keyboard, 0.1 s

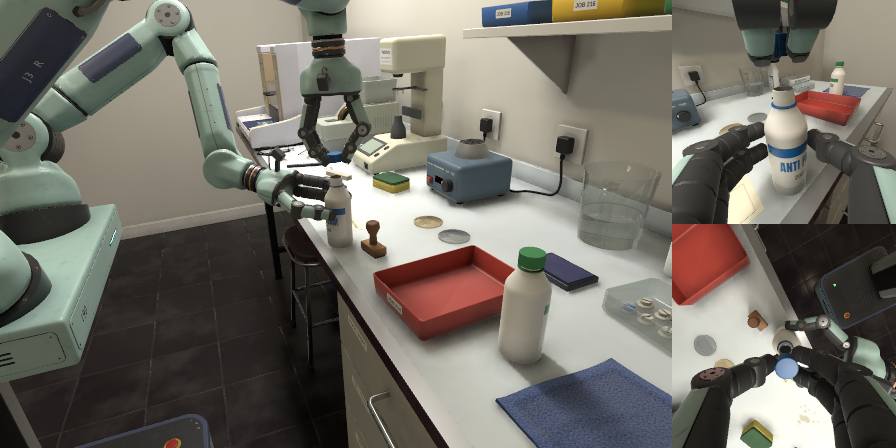R -13 206 804, 0 100 0, -98 0 22, 18, tips 0 -20 176, 15 19 177, -15 22 178. L -24 318 808, 89 24 -40, -41 0 -91, 48, tips 0 39 177, 15 -31 178, -15 -31 178. Camera 401, -3 41 91, 100 6 0

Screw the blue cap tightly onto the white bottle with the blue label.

R> x15 L> x16 thumb 0 -1 0 index 0 1 0 middle 0 1 0
